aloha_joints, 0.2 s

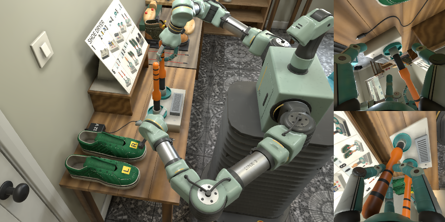R joints 102 36 -73 105 -140 130 77, 532 -166 283, 34 0 -94, -52 83 -18, 18, tips 0 -18 145, 15 8 145, -14 8 145. L joints 82 49 -83 104 -89 61 37, 518 100 139, 12 -70 -70, 99 13 5, 111, tips 0 64 147, 55 -32 147, -55 -32 147. Torso joints 265. Base. Camera 369 772 951, 10 -67 -73, -99 -15 1
[1.435, 0.857, -1.447, 1.818, -1.546, 1.067, 0.644, 0.78, 0.000, 0.064, 0.147, 0.055, -0.032, 0.147, -0.055, -0.032, 0.147, 1.780, 0.623, -1.276, 1.825, -2.444, 2.262, 1.344, 0.13, 0.000, -0.018, 0.145, 0.015, 0.008, 0.145, -0.014, 0.008, 0.145, 0.265, 0.000, 0.000, 0.000]

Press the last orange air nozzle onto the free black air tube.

[1.435, 0.857, -1.447, 1.816, -1.546, 1.068, 0.643, 0.78, 0.000, 0.064, 0.147, 0.055, -0.032, 0.147, -0.055, -0.032, 0.147, 1.755, 0.628, -1.276, 1.844, -2.453, 2.250, 1.362, 0.02, 0.000, 0.004, 0.133, -0.013, -0.006, 0.125, 0.011, -0.010, 0.126, 0.265, 0.000, 0.000, 0.000]
